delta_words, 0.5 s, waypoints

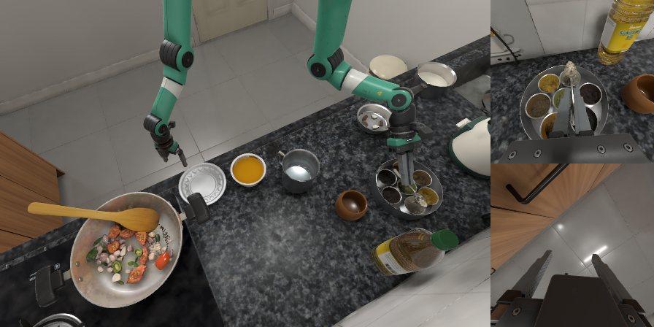R -346 897 515, -2 100 -3, -96 -1 29, 80. L 450 697 313, 19 66 -73, -95 -5 -29, 6. Base. Camera 1595, -5 87 49, 100 5 0

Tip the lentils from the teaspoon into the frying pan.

L left 15 up 9 near 2 cw 2 close 6
